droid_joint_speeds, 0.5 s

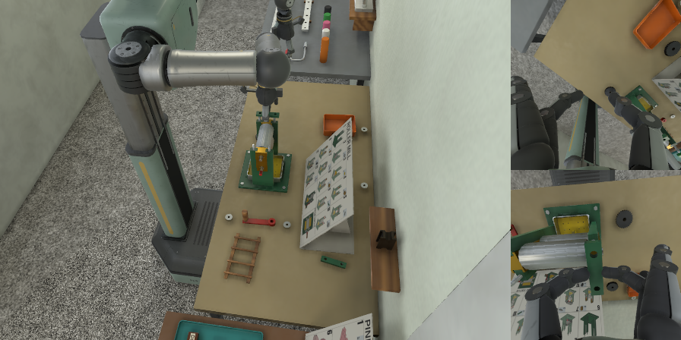R joints 90 -2 -112 104 -68 -6 105, 365 70 253, 1 2 -100, -1 100 2, 15, tips 0 -17 128, 23 89 140, 0 15 130, -23 78 145. L joints 109 73 -121 125 -76 -3 -91, 392 365 324, 0 -1 -100, 63 -78 0, 38, tips 0 29 145, 23 -100 131, 0 -27 147, -23 -103 129. Torso joints 921. Base. Camera 533 -992 1277, -13 61 -78, 99 16 -5

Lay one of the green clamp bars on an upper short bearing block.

[0.00, 0.00, -0.04, 0.01, 0.05, -0.01, 0.00, 1.00, 0.000, 0.000, 0.000, 0.000, 0.000, 0.000, 0.000, 0.000, 0.000, 0.000, 0.000, 0.000, 0.01, 0.00, 0.01, 0.00, -0.01, 0.01, 0.00, 0.70, 0.000, 0.000, 0.000, 0.000, 0.000, 0.000, 0.000, 0.000, 0.000, 0.000, 0.000, 0.000, -0.005, 0.000, 0.000, 0.000]
